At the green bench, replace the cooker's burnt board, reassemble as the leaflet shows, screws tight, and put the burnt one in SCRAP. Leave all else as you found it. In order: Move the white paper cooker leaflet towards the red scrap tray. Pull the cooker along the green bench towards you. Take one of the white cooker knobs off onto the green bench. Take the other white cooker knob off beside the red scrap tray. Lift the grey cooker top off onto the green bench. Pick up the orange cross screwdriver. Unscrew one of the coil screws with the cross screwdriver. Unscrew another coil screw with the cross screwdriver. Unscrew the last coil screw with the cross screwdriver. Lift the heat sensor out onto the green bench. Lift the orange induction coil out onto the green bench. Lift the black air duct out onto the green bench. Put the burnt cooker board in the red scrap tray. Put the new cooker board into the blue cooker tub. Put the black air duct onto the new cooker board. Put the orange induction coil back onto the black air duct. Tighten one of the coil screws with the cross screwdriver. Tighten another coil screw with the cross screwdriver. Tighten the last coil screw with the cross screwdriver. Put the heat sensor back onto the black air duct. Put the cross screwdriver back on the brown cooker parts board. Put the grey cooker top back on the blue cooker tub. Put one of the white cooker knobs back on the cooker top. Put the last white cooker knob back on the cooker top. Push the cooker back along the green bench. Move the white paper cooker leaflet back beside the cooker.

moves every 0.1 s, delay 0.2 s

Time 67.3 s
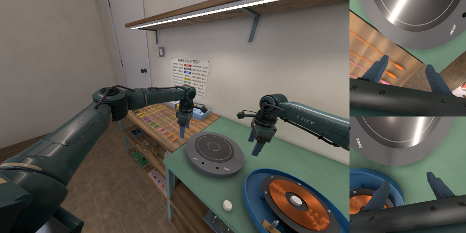C531 R586597346500600500533500594080e603544273 L511598373500600500465500406080e451537328

R503500498500500500462 L500499500
R521500485500504500500 L499495499
R540501471500507500500 L495490496500498500500
R551500463500509500500 L477486484500493500500
R551500462500509500500 L459485470500489500500
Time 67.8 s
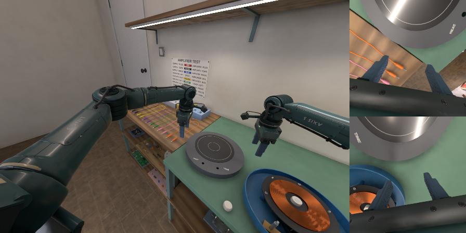C531 R594597340500600500538500593058e610544266 L510596373500600500466500406080e450536328

R551499463499510500500 L447486464500486500500e434486490
R551500463499510500500 L446485462499485500500e435489484
R551500463500509500500 L447485462499485500500e438492479
R550500463500509500500 L447486462499486500500e442496475
R550500464499509500500 L447486462499486500500e444499470
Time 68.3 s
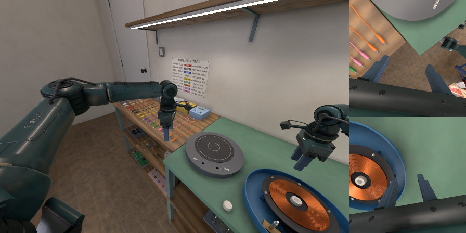C531 R621597321500600500553500585042e625544246 L486588355500600501489501401080e418531322

R551500464499509500500 L447486462499485501500e446503466
R552500463499509499500 L446486462499485501500e449507462
R550500463500509499500 L451487465499486501500e455511462
R550500463500509500500 L469492477499491500500e473507474
R551500464500509500500 L488497491e491502490
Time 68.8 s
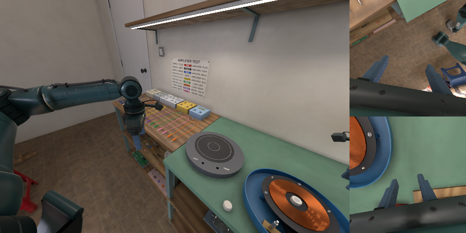C531 R648597302500600500566500575042e631544229 L459581335500600501514501401080e391533303

R552501464499509500500
R547501466499509499500
R529500478500506499500
R510500492
R501500500
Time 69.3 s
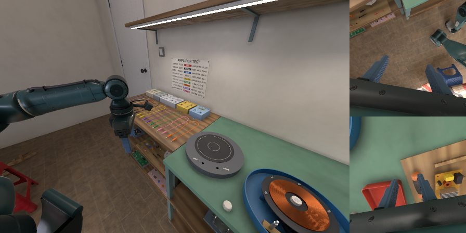C531 R672597285500600500577500564042e632544222 L456580333500600500517500402080e388534300

hold
hold
B497496501
B494489504
B489482507
B485475510
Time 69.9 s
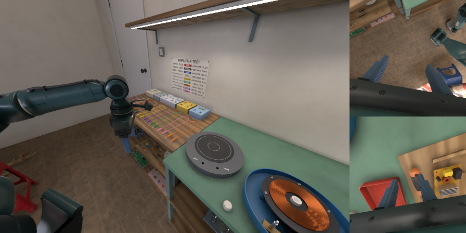C531 R672597285500600500577500564042e633544221 L456581333500600500517500402080e389534299

B482470512
B481466514
B480465514
B480466514
B482470513
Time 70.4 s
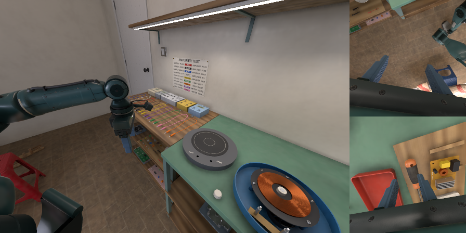C531 R672597285500600500577500564042e633544221 L456580333500600500517500402080e389534298

B485474511
B488480508
B492486505
hold
hold
